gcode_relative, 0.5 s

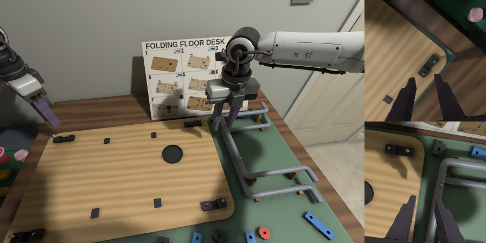R 495 -193 115, 1 0 -100, 1 -100 0, 36. L 581 351 133, 0 0 -100, 68 74 0, 36. Base. Camera 148 -11 540, 66 -10 -74, -14 -99 0

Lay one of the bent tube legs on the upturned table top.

T1 G91 G1 X-34.7 Y-28.6 Z-2.5 A0.0 B0.0 C0.0 S32.2
T2 G91 G1 X-0.6 Y-15.3 Z24.7 A0.1 B0.1 C-38.5 S32.5
